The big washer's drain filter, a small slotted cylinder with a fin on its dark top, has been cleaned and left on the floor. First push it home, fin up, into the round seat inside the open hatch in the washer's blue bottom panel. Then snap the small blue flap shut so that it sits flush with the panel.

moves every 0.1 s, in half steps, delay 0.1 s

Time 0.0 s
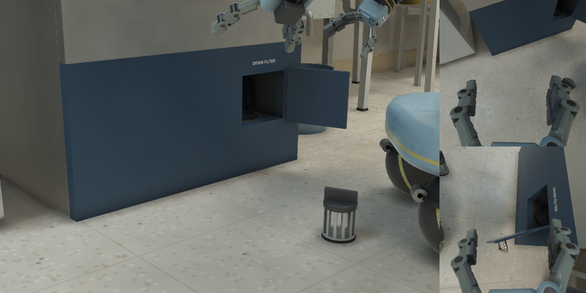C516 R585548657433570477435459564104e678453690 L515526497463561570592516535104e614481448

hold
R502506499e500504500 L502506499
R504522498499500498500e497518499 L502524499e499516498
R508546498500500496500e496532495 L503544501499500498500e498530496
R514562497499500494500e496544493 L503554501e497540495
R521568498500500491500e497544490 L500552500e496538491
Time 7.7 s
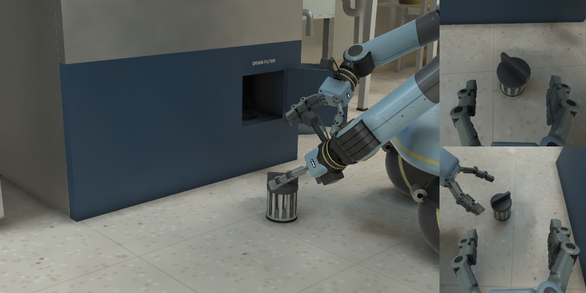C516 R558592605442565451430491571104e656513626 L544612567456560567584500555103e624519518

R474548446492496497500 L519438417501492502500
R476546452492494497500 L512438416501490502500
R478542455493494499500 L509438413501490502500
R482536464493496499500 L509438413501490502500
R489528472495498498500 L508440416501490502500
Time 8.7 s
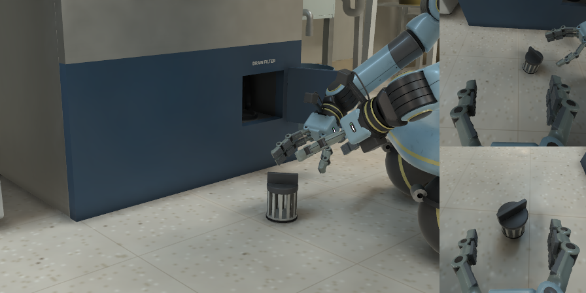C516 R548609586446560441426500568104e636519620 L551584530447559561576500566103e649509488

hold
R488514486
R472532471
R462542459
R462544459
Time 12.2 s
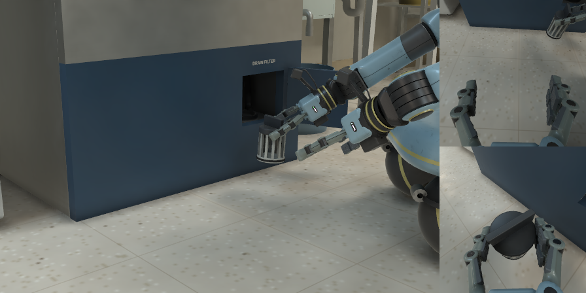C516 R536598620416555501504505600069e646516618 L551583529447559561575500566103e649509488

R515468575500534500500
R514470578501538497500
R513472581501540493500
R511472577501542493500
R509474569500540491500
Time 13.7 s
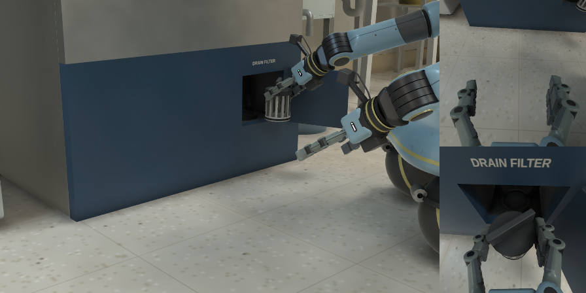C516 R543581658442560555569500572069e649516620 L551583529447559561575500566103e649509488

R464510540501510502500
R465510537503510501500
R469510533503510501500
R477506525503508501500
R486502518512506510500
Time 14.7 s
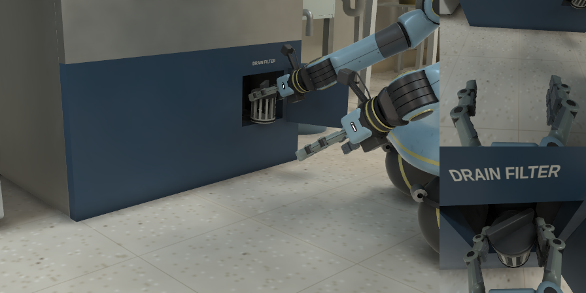C516 R533585668440536571577500564069e634519624 L551583529447559561575500566103e649509488

R495496504531500527500
R495494503528500526500
R496484502518500518500
R498476501508500507500
R501478502
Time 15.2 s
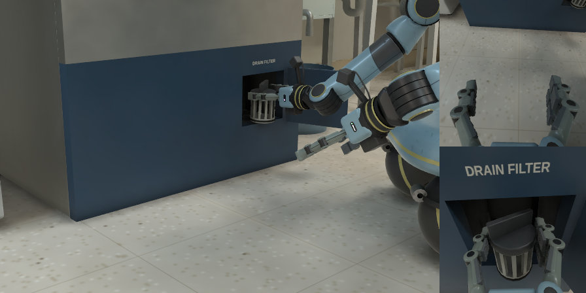C516 R533584669436510576576500565069e625520624 L551583529447559561575500566103e649509488

hold
hold
R500500500
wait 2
R481498520
R463496543
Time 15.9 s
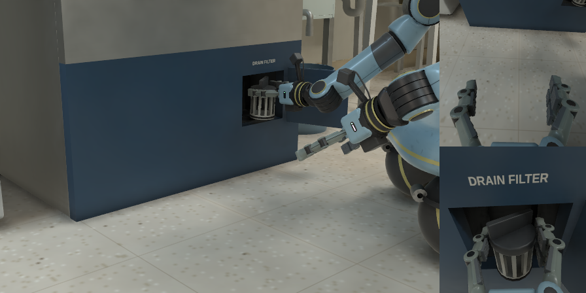C516 R533581669436509576576500565069e626520624 L551583529447559561575500566103e649509488

R447494560
R449498560500500500500
R457498552
R466500539
R481504520
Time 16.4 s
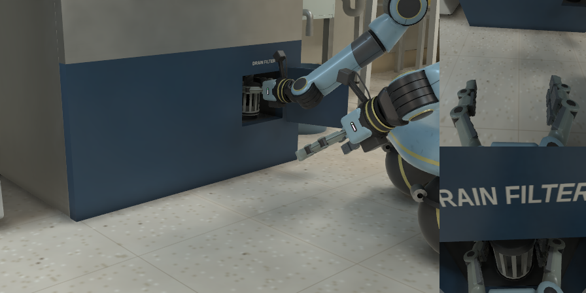C516 R522581681436508576576500565069e615520632 L551583529447559561575500566103e649509488

R493510508
R501514502
R501514502
R500512500
R500508500
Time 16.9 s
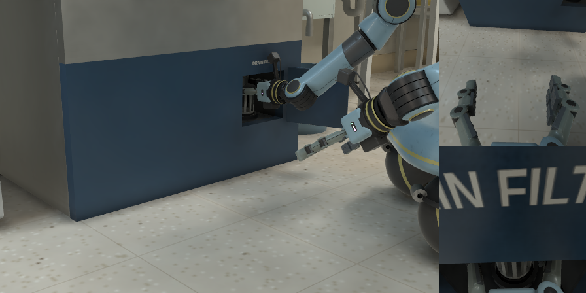C516 R519583684435508576576500565069e609519634 L551583529447559561575500566103e649509488

hold
hold
R502500499
R502492499496500497500
hold
R500492500497500499500
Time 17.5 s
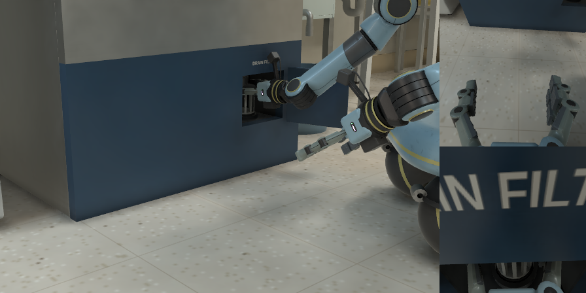C516 R519583684436510576576500565069e611520634 L551583529447559561575500566103e649509488

R502500499499500498500
R502504499
R502508499
R502512499
R502510499
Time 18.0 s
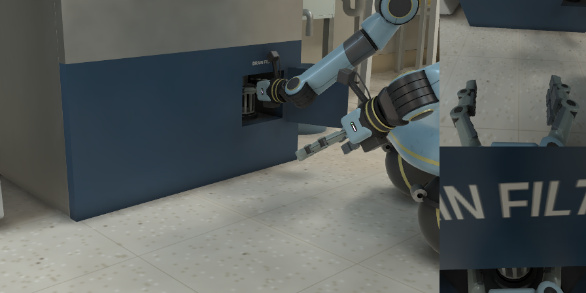C516 R519583684436511576576500565069e611520634 L551583529447559561575500566103e649509488

hold
hold
hold
R502508499
R502514499
R501516502
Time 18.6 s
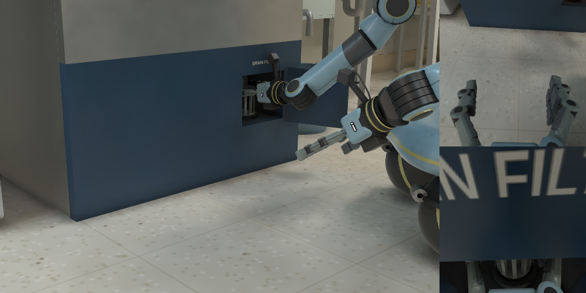C516 R519584684436511576576500565069e610520634 L551583529447559561575500566103e649509488

R501514502
hold
hold
R504508498
R504504498498500501523
R504502498
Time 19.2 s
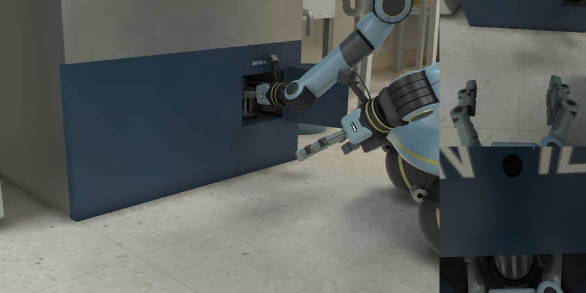C516 R519585684436510576576500565069e608519634 L551583529447559561575500566103e649509488

hold
R498496501500500500500
hold
hold
R503498496
R519498480
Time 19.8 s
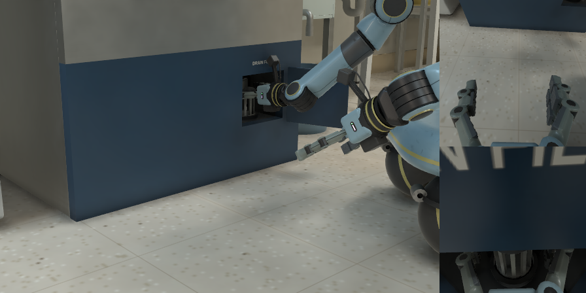C516 R519585684436511576576500565092e608519634 L551583529447559561575500566103e649509488

R537496457
R556496437497500499500
R564492426496498497495
R570488421492492493500
R568480424488486488490
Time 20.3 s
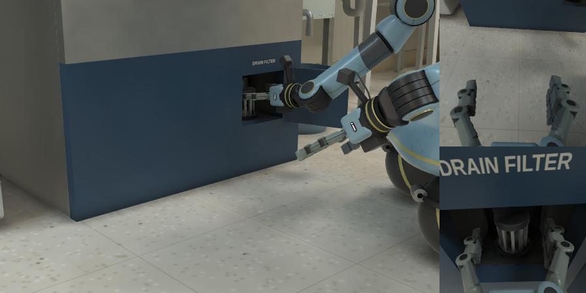C516 R529585673436513575576500565090e622520627 L551583529447559561575500566103e649509488

R560474437484480486500
R550472447484476481493
R544472454483474479500
R543472457483474479493
R541474457483474479500
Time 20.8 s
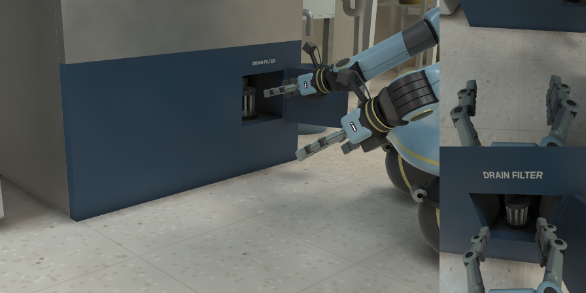C516 R543579658428533561565499576074e650515619 L551583529447559561575500566103e649509488

R540474458485474478494
R537474462488476479500
R532478469489480483500
R519488480493488490500
R507496492498494496500
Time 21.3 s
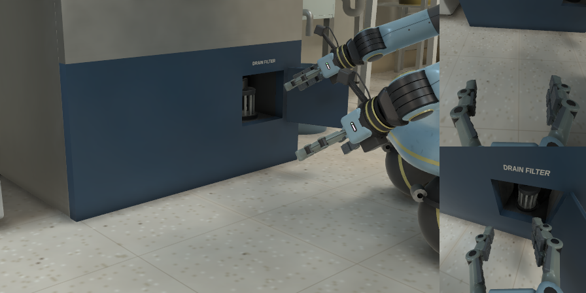C516 R553573648425552541548500588062e666507617 L551583529447559561575500566103e649509488

hold
hold
R525486506500502500489
R554474514500502500472
R581460520500504500500
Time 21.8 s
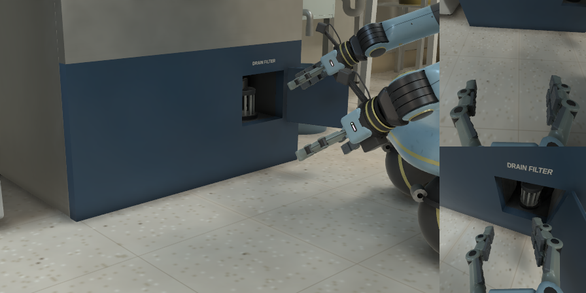C516 R555571647425554539546500589062e669506617 L551583529447559561575500566103e649509488

R594456523500506500464
R600452527500506500500
R601456533500506500480
R594466552499508498500
R585478570499510498488
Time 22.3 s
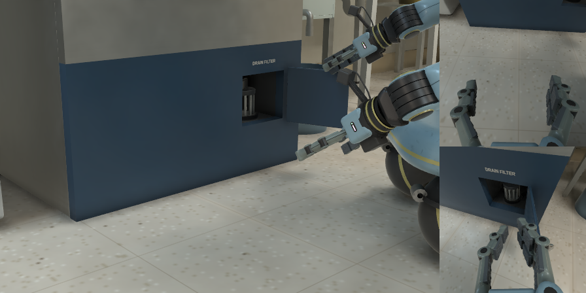C516 R578561653427555541550500587012e688490623 L551583529447559561575500566103e649509488

R567498587498510496500
R553516590498510496500
R527550565499508498500
R505570524502508499500
R479562475502508499500
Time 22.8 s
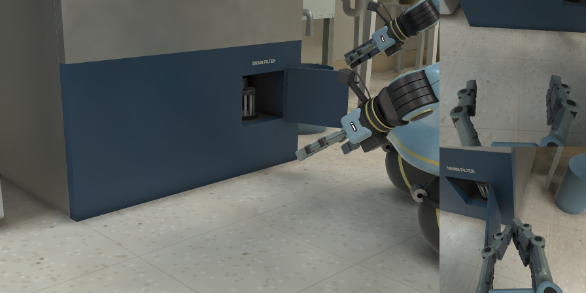C516 R594562671431558545555501583000e693478651 L551583529447559561575500566103e649509488

R465536437
R452514416499504498500
R446506413498502496500
R435502418494492492500
R430502425491482487500
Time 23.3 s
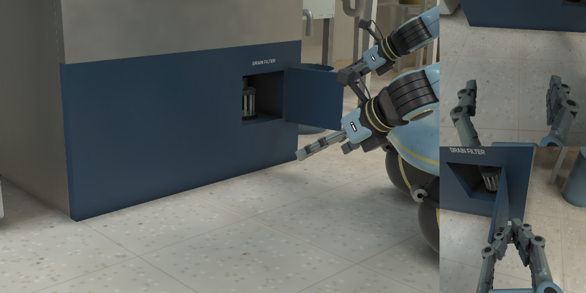C516 R585571657434558548559500581000e686492624 L551583529447559561575500566103e649509488

R424500437489472483500
R424500444489468483500
R413500454493466490500
R404500463496470495500
R396498475497476499500
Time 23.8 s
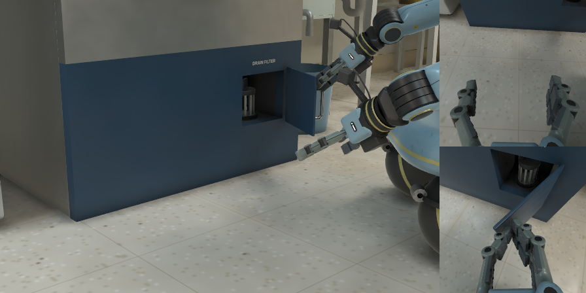C516 R566572642434568531541500591000e676500615 L551583529447559561575500566103e649509488

R395498487500484500500
R399498503500494500500
R404500514500506500500
R418500523499516498500
R430500525498522496500
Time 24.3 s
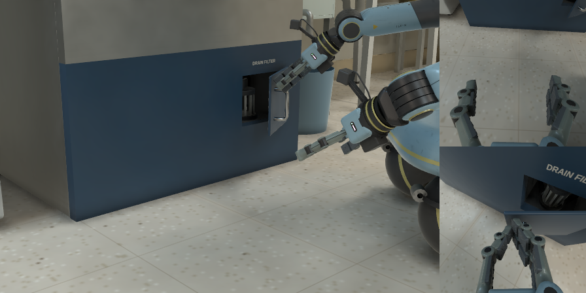C516 R540572639431569524533500595000e656513617 L551583529447559561575500566103e649509488

R443500528498524496500
R451500528499520498500
R465500524500516500500
R475498521501510502500
R480498519502508504500
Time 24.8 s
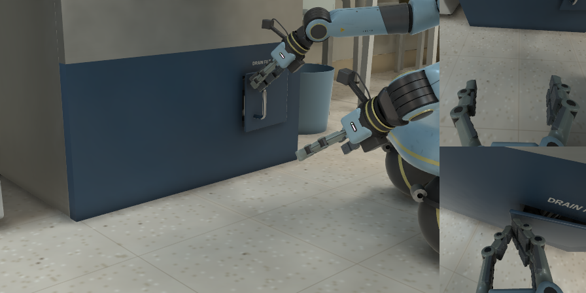C516 R526572646438570534548500588000e639518619 L551583529447559561575500566103e649509488

R478498520502506504500
R477498520503506505500
R477496522
R480496519502502504500 L500500500
hold
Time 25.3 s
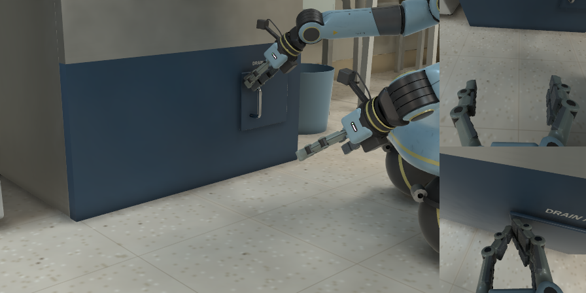C516 R523573649438569538553500585000e636519620 L551583529447559561575500566103e649509488

R480496519 L498500501
hold
hold
R498490501499492498510
R518484482497482495532
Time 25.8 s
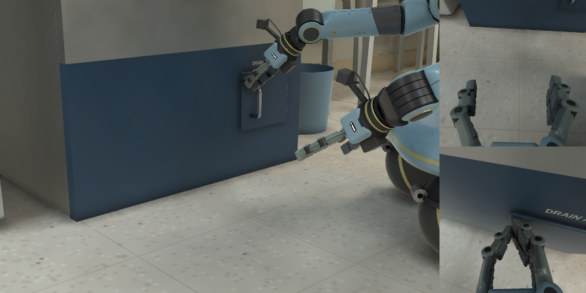C516 R523573649439569538553500585000e636519620 L551583529447559561575500566103e649509488

R547476464497476495500 L502498499
R578480455498474496540
R591480459502476504540
R592480470504478509540
R581482478505482511540
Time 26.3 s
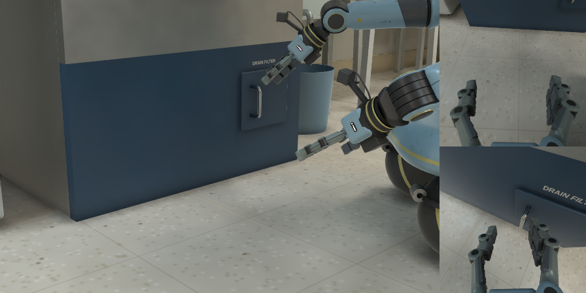C516 R538568641434570525536500593061e651515618 L551583529447559561575500566103e649509488

R564486484503486510536
R536492491
R515496499
hold
hold
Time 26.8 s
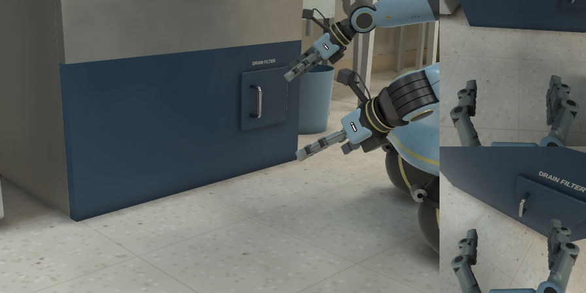C516 R549565638428566521528500596104e666507616 L551583529447559561575500566103e649509488

R500500500
hold
hold
hold
hold
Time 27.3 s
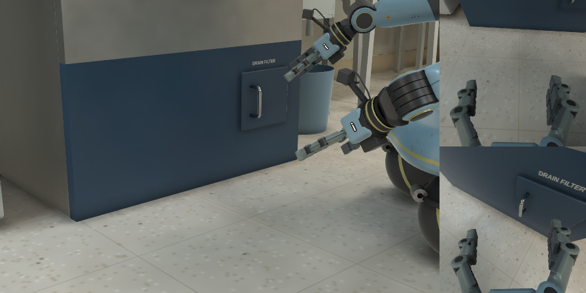C516 R549565638428566521528500596104e666507617 L551583529447559561575500566103e649509488

hold
hold
hold
hold
hold
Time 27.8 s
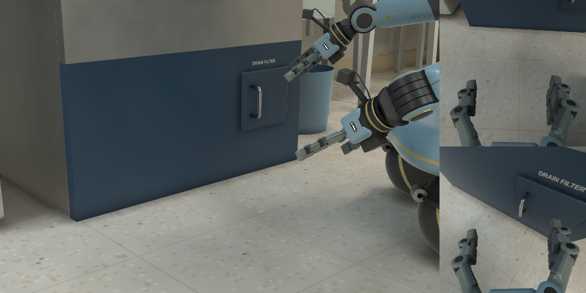C516 R549565638428566521528500596104e666507617 L551583529447559561575500566103e649509488

done
